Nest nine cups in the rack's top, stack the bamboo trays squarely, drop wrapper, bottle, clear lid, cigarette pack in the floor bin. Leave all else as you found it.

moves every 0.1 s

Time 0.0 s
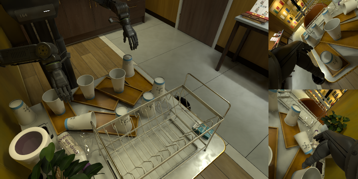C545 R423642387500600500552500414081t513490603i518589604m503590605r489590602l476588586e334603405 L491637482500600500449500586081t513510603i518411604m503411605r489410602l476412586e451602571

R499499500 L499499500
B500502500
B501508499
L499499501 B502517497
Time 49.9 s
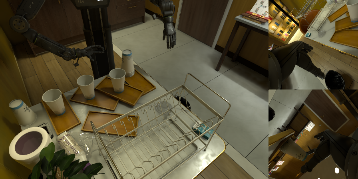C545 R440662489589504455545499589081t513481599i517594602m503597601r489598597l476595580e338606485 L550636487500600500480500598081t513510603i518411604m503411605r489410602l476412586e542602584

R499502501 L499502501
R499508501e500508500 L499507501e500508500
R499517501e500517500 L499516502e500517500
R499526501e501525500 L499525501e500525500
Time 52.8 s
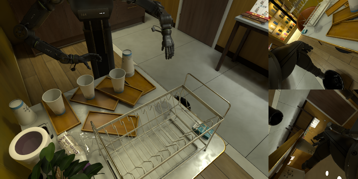C545 R433671479581517444558494582081t513488602i517587605m503593604r489592601l476590584e325628505 L550656487500600500480500598081t513510603i518411604m503411605r489410602l476412586e542622584

R468451457515521508500
R467450457515522507500t500499500i500505498
R467450456516523507500i500502499
R467450456517523506500i500502499
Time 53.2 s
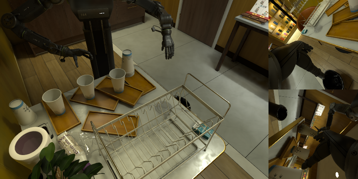C545 R421655464562536430578487562081t513488603i518589604m503592604r489592601l476590584e315612505 L550656487500600500480500598081t513510603i518411604m503411605r489410602l476412586e542622584

R468451456516523505500
R473457462514520503500
R477464467512518502500
R480468471510516501500
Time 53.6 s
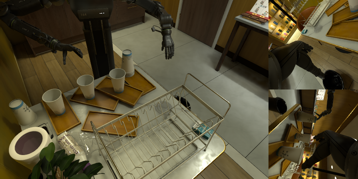C545 R411641450543551425590482539081t513488602i518589604m503592604r489592601l476590584e310597504 L550656487500600500480500598081t513510603i518411604m503411605r489410602l476412586e542622584

R480468471510516501500
R478466469511516501500
R476464466512518500500
R473459462513520500500
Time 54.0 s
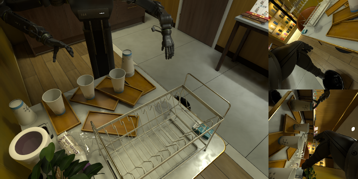C545 R404630439527562426596479518081t513488602i518589604m503592604r489592601l476590584e309588504 L550656487500600500480500598081t513510603i518411604m503411605r489410602l476412586e542622584

R471455459515523499500
R468451456516525498500
R467450454517526497500e504487490 Le500499500
R467449453517527496500
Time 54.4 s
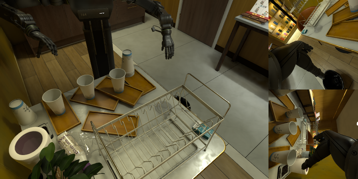C545 R392615424508575434596477485081t513488602i518589604m503592604r489592601l476590584e309583503 L550656487500600500480500598081t513510603i518411604m503411605r489410602l476412586e542621584

R467449453516528496500
R466449453515528495500
R466449453514529495500
R466449452514529494500
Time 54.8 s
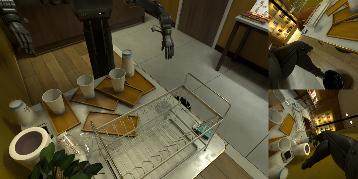C545 R380598408493586450584478451081t513488602i518589604m503592604r489592601l476590584e313579495 L550656487500600500480500598081t513510603i518411604m503411605r489410602l476412586e542621584

R466451452514530493500e522480468
R467457452514532492500
R467465453514534491500
R471485459514537490500
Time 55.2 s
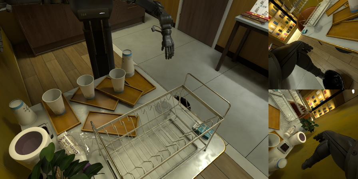C545 R369585392487595470558483420081t513488602i518589604m503592604r489592601l476590584e321572484 L550656487500600500480500598081t513510603i518411604m503411605r489410602l476412586e542621584

R476507466514538489500
R484533477512538489500
R490554486511537490500
R494566493509534490500e506515492
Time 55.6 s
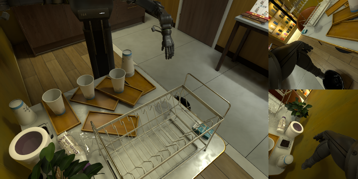C545 R364596385492599491516492402081t513488602i518589604m503592604r489592601l476590584e328572477 L550656487500600500480500598081t513510603i518411604m503411605r489410602l476412586e542621584

R497568497508531491500
R498557499506525492500
R499543500504519494500
R499525501502511497500
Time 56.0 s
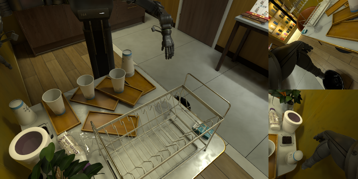C545 R363615384499600499487499401081t513488602i518589604m503592604r489592601l476590584e329577474 L550656487500600500480500598081t513510603i518411604m503411605r489410602l476412586e542621584

R500512501501506499500
hold
hold
hold
R498510500
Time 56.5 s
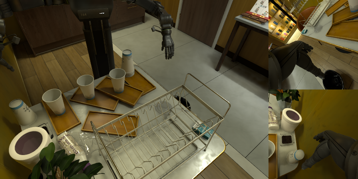C545 R363617384500600500484500401081t513488602i518589604m503592604r489592601l476590584e330578474 L550656487500600500480500598081t513510603i518411604m503411605r489410602l476412586e542621584

R496521498
R493538495500499499500
R491551493
R490560492e506520495
